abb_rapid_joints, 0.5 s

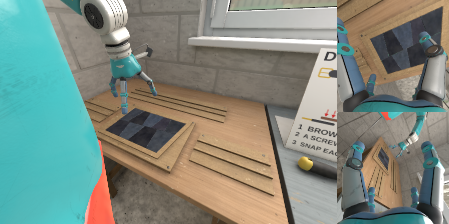R joints 19 27 -18 101 117 -85 2, 335 -91 206, -35 93 -7, 89 36 27, 126, tips 0 -73 123, 72 0 123, 0 72 123, -72 0 123. L joints -8 109 -23 140 -118 53 17, 263 446 125, 19 10 -98, 75 -66 8, 120, tips 0 67 124, 96 0 109, 0 -66 123, -95 0 110. Torso joints 467. Base. Head 54 34. Camera 128 71 313, 49 67 -57, 81 -59 0
T_ROB_R: MoveAbsJ [19.0,26.7,-18.2,100.5,116.5,-84.6,1.8], vmax, fine, tool0;
T_ROB_R: g_MoveTo 126.1;
T_ROB_R: Set_thumb [0.0,-72.6,123.2];
T_ROB_R: Set_index [72.4,0.0,123.3];
T_ROB_R: Set_middle [0.0,72.4,123.3];
T_ROB_R: Set_ring [-72.4,0.0,123.3];
T_ROB_L: MoveAbsJ [-8.1,108.7,-23.4,140.0,-118.2,53.0,17.2], vmax, fine, tool0;
T_ROB_L: g_MoveTo 120.2;
T_ROB_L: Set_thumb [0.0,67.2,123.5];
T_ROB_L: Set_index [96.1,0.0,108.6];
T_ROB_L: Set_middle [0.0,-66.3,123.4];
T_ROB_L: Set_ring [-94.6,0.0,110.0];
Set_torso [467.4];
Set_base [0.0,0.0,0.0];
Set_head [53.9,34.4];

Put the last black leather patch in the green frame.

T_ROB_R: MoveAbsJ [19.2,26.9,-18.1,101.0,116.6,-84.4,2.3], vmax, fine, tool0;
T_ROB_L: MoveAbsJ [13.8,92.7,-19.9,135.2,-113.6,77.8,36.0], vmax, fine, tool0;
T_ROB_L: g_MoveTo 120.6;
T_ROB_L: Set_thumb [0.0,67.5,123.4];
T_ROB_L: Set_index [95.7,0.0,109.4];
T_ROB_L: Set_middle [0.0,-66.8,123.3];
T_ROB_L: Set_ring [-96.5,0.0,108.2];
Set_torso [464.2];
Set_base [-0.1,0.1,0.0];
